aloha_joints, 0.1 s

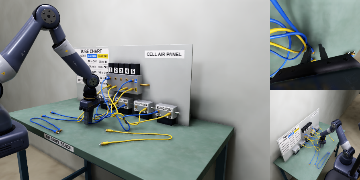R joints 16 46 95 9 43 -131, 465 -86 26, -4 13 -99, -95 -32 0, 28. Torso joints 548. Base. Camera -158 -898 390, 77 61 -20, 62 -78 -1
[0.272, 0.803, 1.660, 0.164, 0.759, -2.289, 0.25, 0.548, 0.000, 0.000, 0.000]

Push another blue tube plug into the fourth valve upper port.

[0.271, 0.786, 1.659, 0.160, 0.775, -2.284, 0.25, 0.548, 0.000, 0.000, 0.000]
